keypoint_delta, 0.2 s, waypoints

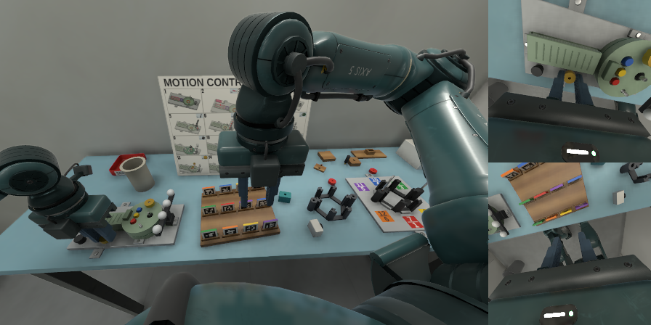R 22 233 182, 0 100 0, 100 0 5, 33. L -327 380 186, 0 100 0, 100 0 5, 20. Base. Head -19 40. Camera 410, 0 64 76, 100 0 0

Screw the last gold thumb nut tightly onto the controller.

L500480500492500500508500500 B500500500
